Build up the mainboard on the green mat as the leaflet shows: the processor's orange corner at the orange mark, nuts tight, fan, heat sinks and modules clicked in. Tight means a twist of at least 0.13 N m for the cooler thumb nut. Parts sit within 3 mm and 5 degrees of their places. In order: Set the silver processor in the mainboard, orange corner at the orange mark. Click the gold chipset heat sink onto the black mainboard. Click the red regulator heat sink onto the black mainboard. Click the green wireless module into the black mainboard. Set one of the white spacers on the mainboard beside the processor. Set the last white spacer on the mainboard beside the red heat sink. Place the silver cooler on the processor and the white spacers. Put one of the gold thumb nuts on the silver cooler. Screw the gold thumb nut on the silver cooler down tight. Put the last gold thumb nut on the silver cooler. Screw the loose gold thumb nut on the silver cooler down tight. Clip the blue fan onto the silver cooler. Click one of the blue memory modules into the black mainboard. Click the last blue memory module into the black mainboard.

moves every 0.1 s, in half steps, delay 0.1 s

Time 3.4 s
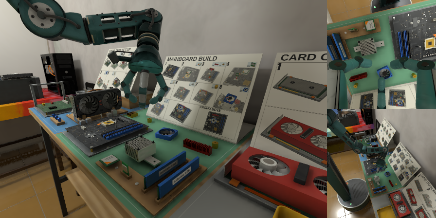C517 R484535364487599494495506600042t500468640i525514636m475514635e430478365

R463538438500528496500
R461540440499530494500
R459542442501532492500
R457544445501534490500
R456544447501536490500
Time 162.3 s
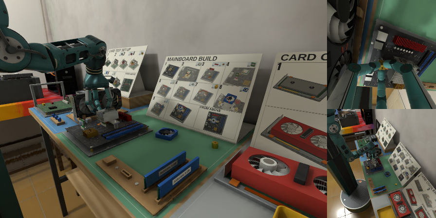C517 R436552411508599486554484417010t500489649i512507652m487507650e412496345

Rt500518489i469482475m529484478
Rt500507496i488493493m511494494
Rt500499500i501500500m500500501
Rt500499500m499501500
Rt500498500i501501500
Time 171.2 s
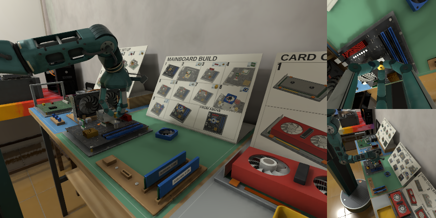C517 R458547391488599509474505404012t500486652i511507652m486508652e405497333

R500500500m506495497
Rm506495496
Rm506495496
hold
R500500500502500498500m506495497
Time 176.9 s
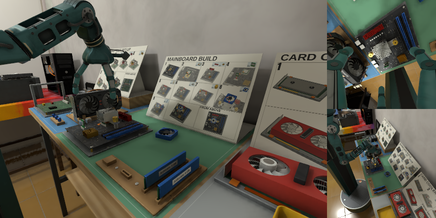C517 R444531400492600506475504403146t500418653i570541652m429541653e405497331

R518582496
R518558486
R513530486
hold
hold
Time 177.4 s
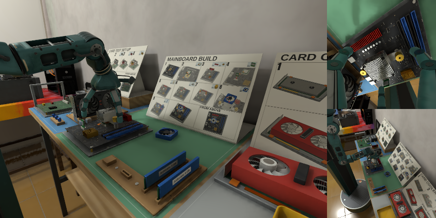C517 R448549400493600506475504403146t500418653i570541652m429541653e403497330

hold
hold
hold
R495500541500500498500
R488500572
R486498552500500498500
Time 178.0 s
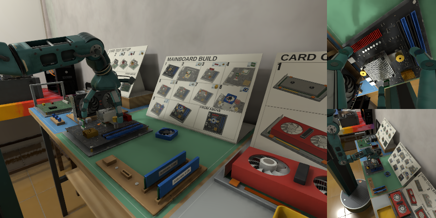C517 R448550402494600506475504403146t500418653i570541652m429541653e404497331

R487500506
R492500479
R493498473
R489500473
R481502478i499500501
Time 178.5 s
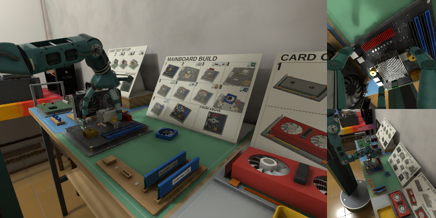C517 R445549406495600506475505403146t500418653i571541652m429541653e405497332

R477500489
R473500495i496497502
R475500491i494497503
R484500484i492496503
R524500485
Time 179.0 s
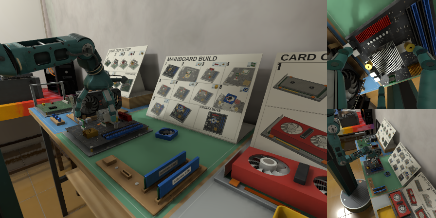C517 R441549402495600506475504403148t500418653i575543651m429541653e402496327

R562500495i499500500
R548500533i502501499
R510500565
R487500548
R486500504
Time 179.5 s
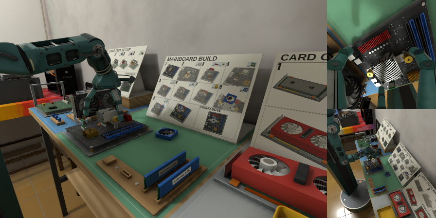C517 R447550407494600506475504403146t500419653i570540653m429541653e406497333

R489500477
R493498473
R489500475
R481502478
R475500489i497498501
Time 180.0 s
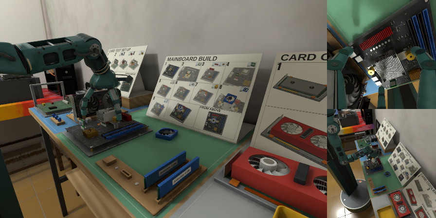C517 R445549404495600506475505403148t500418653i573542651m429541653e404497331

R471500495i495497502
R475500491
R484500486i492496504
R526500485i496497502
R562500495i499500500
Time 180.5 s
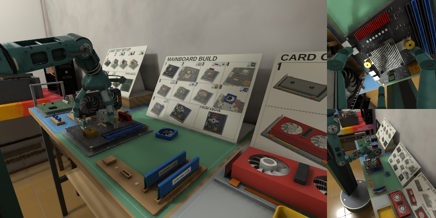C517 R439549401495600506475504403146t500418653i570540653m429541653e402496326

R548500533i502501499
R510500565
R487500546
R484500504
R489500477
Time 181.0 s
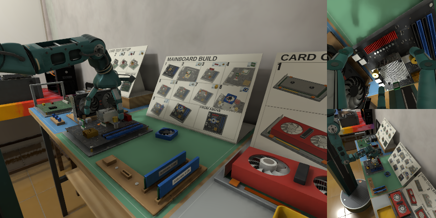C517 R446550409494600506475504403146t500418653i570541653m429541653e407497334

R495498472
R489500473
R482502480
R475502489i497498501
R471500495
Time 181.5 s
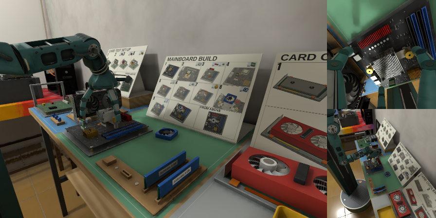C517 R444549403495600506475505403148t500418653i574543651m429541653e404497329

R473500491i494496503
R484500484i492495504
R526500485
R562500495i499499500
R548500533i502501499
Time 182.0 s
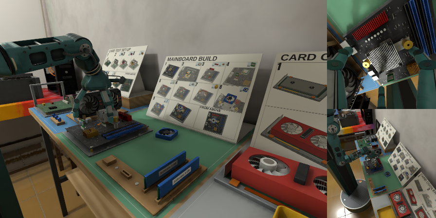C517 R441550400495600506475504403145t500418653i569540654m429541653e401496326

R510500565
R487500546
R484498504
R489498477
R493498473
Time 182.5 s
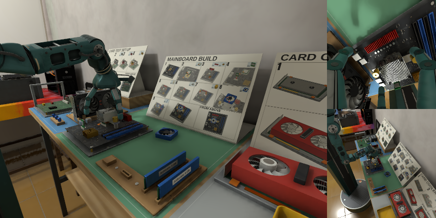C517 R445550408494600506475504403146t500418653i570541653m429541653e407497333

R489502473
R481502478
R477500489i497498501
R471500495
R473500493i494497502
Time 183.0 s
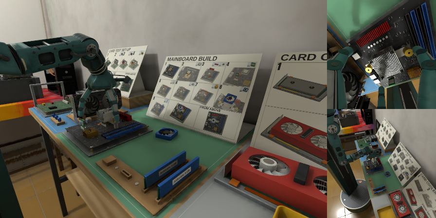C517 R443549403495600506475504403148t500418653i574543651m429541653e403497329

R484500486i492496503
R526500485i495497502
R563500487i500500501
R556500494i502501500
hold
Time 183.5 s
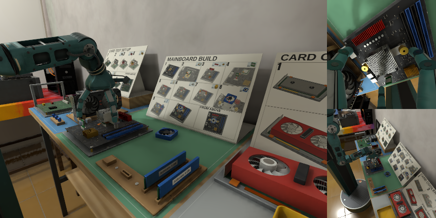C517 R445549400494600506475505403145t500418653i569540653m429541653e402497328

hold
hold
hold
hold
R494500539
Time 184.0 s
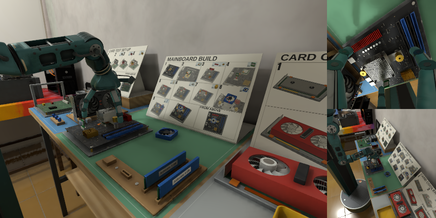C517 R448549400494600506475504403146t500419653i570541653m429541653e403497330

R486500570
R483500548
R486500504
R491500477
R493498473
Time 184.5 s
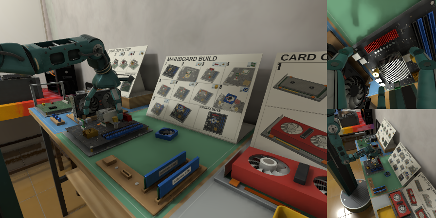C517 R445550408494600505475504403146t500418653i570541653m429541653e406497333

R489500473i500500499
R481502478
R475500489i497498501
R471500495i495497502
R475500491i494496502
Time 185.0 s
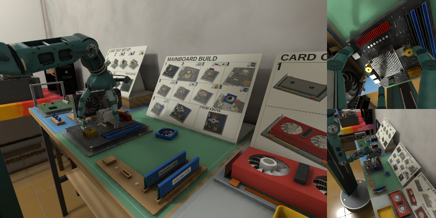C517 R443550403494600506475504403148t500418653i574543651m429541653e403497328

R484500484i492495503
R526500485i496498502
R562500495i501500500
R548500533
R510500565
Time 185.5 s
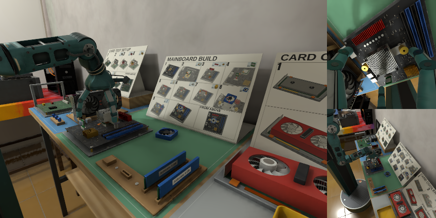C517 R443549400495600506475505403145t500418653i568540653m429541653e402497328

R487500546
R486500504
R489500477
R493498473
R489500473
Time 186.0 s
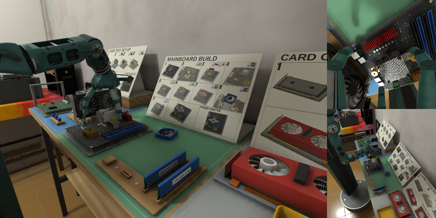C517 R445549407495600506475505403146t500418653i570541652m429541653e406497332

R481502478
R475502489
R471500495i496498502
R473500491i494497503
R484500484i492496504
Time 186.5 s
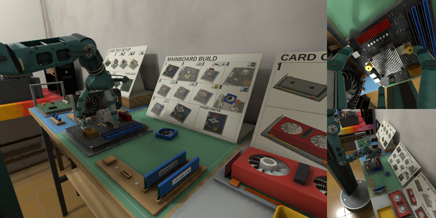C517 R441549403495600506475504403148t500418653i575544650m429541653e403497328

R526500485i496498502
R562500495i500500499
R548500533
R510500565i502501499
R487500546
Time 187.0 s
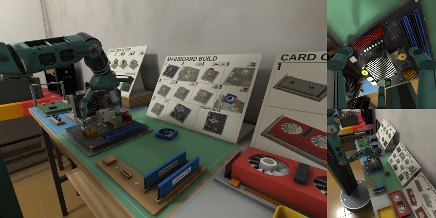C517 R447550402494600506474505403145t500419653i569540653m429541653e404497331

R484500504
R489498477
R493498473
R489502473
R481502478
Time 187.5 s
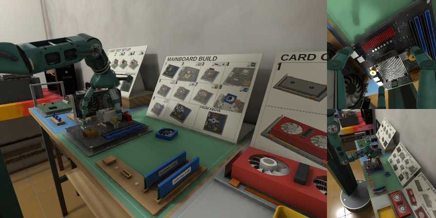C517 R445549406495600506475505403147t500418653i572542652m429541653e405497331

R475500489i496498501
R471500495i495497502
R475500491i494496502
R486500485i492495503
R526500485i496498502
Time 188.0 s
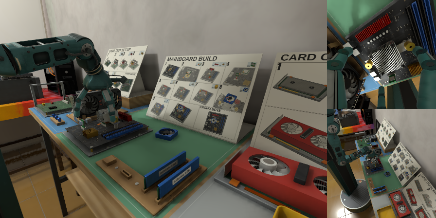C517 R440549402495600506475504403147t500418653i572542652m429541653e402496326

R562500495i501500500
R548500533
R510500565
R487500546
R484500504
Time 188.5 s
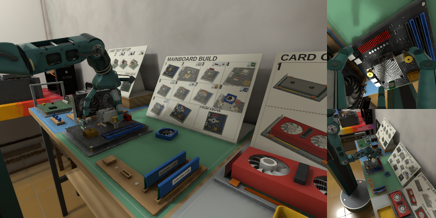C517 R447550407494600506475504403146t500419653i570540653m429541653e406497333

R489498477
R493498473
R489502471
R481502476
R474500487
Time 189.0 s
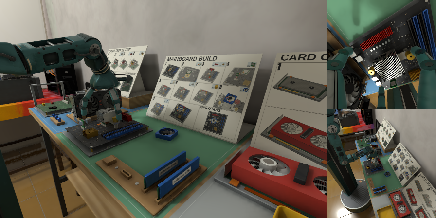C517 R445549404495600506476505403148t500418653i573542651m429541653e404497330

R471500495
R473500493i495497502
R484500486i493496503
R526500485i497498502
R563500487i499500500
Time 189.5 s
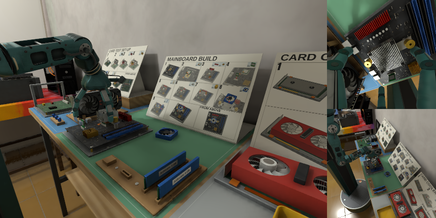C517 R439549401495600506475504403146t500418653i570541653m429541653e401496326

R556500494i501501499
hold
hold
hold
hold
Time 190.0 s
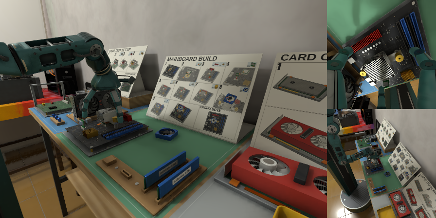C517 R448550400494600506475504403146t500419653i570540652m429541653e403497330

hold
R494500539
R488502572
R486500550
R486500504
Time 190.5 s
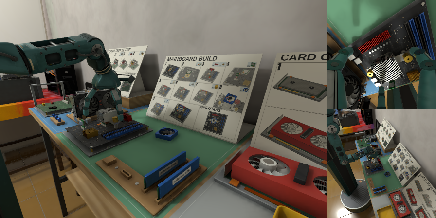C517 R447550407494600506475504403146t500419653i570541652m429541653e406497333

R489500477
R493498473
R489500473
R481502478
R474502487i497498502
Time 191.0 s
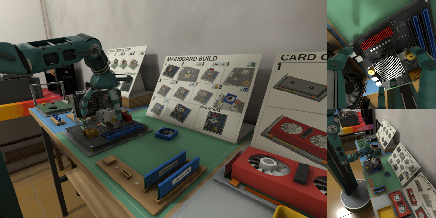C517 R445549404495600506476505403148t500418653i573542651m429541653e404497330

R471500493
R473500491i494496503
R484500486i492495504
R526500485i495497502
R562500495i499500500
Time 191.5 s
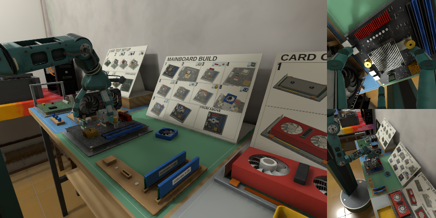C517 R439550401495600506475504403146t500418653i570540653m429541653e402496326

R548500533i502501499
R512500565
R487500546
R484500504
R489500477
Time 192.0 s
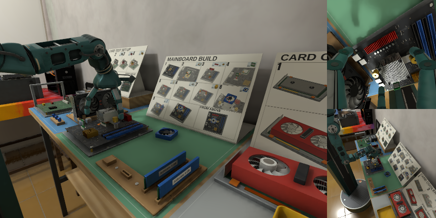C517 R447550408494600506475504403146t500418653i570540653m429541653e407497334

R493498473
R489500473
R481502476
R474500487
R471500493i496498501
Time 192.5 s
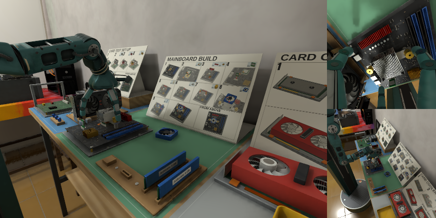C517 R444549403495600506476505403148t500418653i574543651m429541653e404497329

R473500491i494496502
R484500486i493496503
R526500485
R562500495i500500501
R548500533i501501499
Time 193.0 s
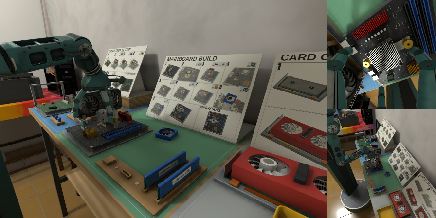C517 R441550400495600506475504403145t500418653i569540653m429541653e401496326

R510500565
R487500546
R484500504
R489500477
R493498473
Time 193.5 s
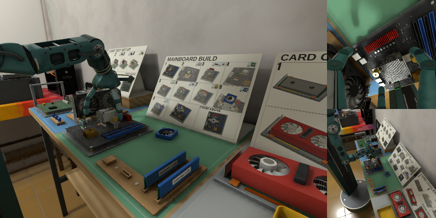C517 R446550409494600506475504403146t500418653i570540652m429541653e406497333

R489502473i502501500
R479502474
R472500485
R471500493i496498502
R475500491i494497503
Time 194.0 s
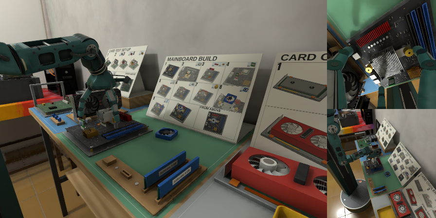C517 R443550403495600506476505403148t500418653i575543651m429541653e403497328

R486500485i493496503
R526500485
R562500495i499500500
R548500533
R510500565
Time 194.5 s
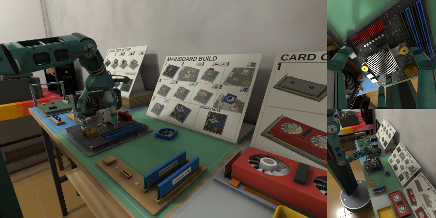C517 R445550400494600506475505403145t500418653i569540653m429541653e402497328

R487500546
R484498504
R489498477
R493498473
R489502471i502501499
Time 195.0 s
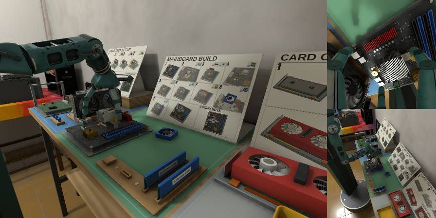C517 R445549407495600506475505403145t500418653i569540653m429541653e406497332

R479502474
R472500485
R471500493
R473500491i494497502
R484500486i493496503
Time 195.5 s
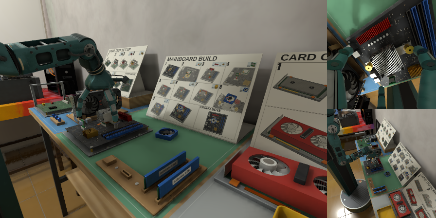C517 R442550403495600506475505403148t500419653i576544650m429541653e403497328

R526500485
R563500487i499500500
R556500494
hold
Ri501501500
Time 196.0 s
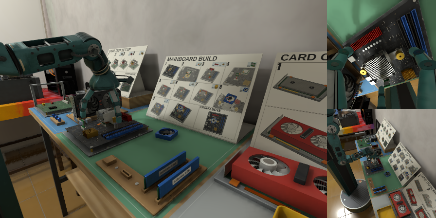C517 R447549400494600506475505403145t500418653i569540653m429541653e403497329

hold
hold
hold
R494500539
R488500570
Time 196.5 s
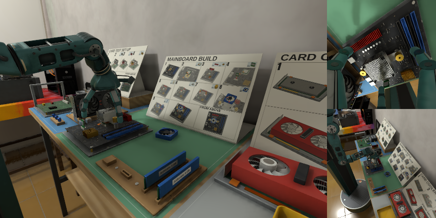C517 R448550400494600506475504403146t500419653i571541653m429541653e403497330

R486500550
R487500506
R489500477
R493498473
R489500473
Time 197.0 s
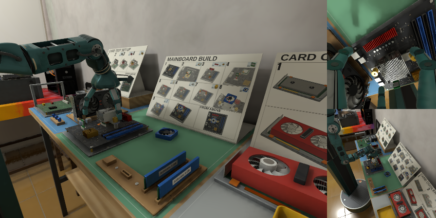C517 R445550408495600506475504403146t500418653i571541653m429541653e406497332

R481502478
R474502487i497498501
R471500495i495497502
R473500491i493496502
R484500484i492495503
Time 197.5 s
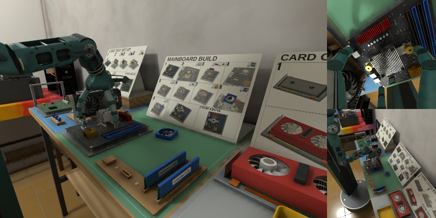C517 R442550403495600506475504403148t500418653i576544650m429541653e403497328

R526500485
R562500495i500500501
R548500533i502501500
R512500565i502501499
R487500546
